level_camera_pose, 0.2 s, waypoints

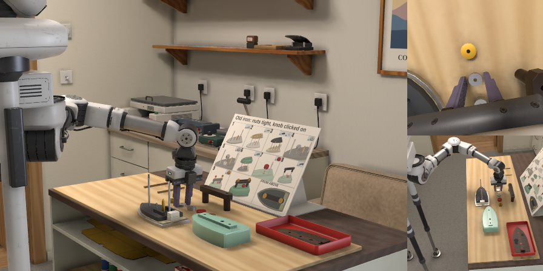R -70 555 1951, -9 99 12, 80 0 60, 33. Base. Camera 580, 0 17 99, 100 0 0
R482639738491599512580500560033 B500500500

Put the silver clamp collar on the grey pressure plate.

R483639738491599512580500560020
